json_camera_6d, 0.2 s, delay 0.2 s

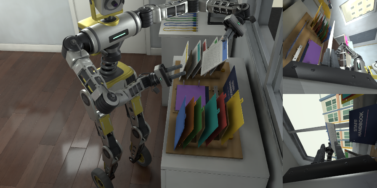R 193 -116 1458, 88 -28 -38, 44 76 47, 30. L 403 -257 1451, -54 77 -34, -70 -63 -33, 3. Base. Camera 1894, -5 -78 -62
{"right": {"position": [0.193, -0.116, 1.458], "rotation": [-0.156, 0.582, -0.798, 0.443, 0.764, 0.470], "gripper": 0.030}, "left": {"position": [0.403, -0.257, 1.451], "rotation": [0.468, -0.064, -0.881, -0.703, -0.631, -0.327], "gripper": 0.003}, "base": [0.000, 0.000, 0.000]}

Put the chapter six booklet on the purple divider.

{"right": {"position": [0.193, -0.116, 1.458], "rotation": [-0.155, 0.581, -0.799, 0.442, 0.764, 0.470], "gripper": 0.030}, "left": {"position": [0.362, -0.203, 1.434], "rotation": [0.585, 0.105, -0.804, -0.486, -0.748, -0.452], "gripper": 0.000}, "base": [0.000, 0.000, 0.000]}
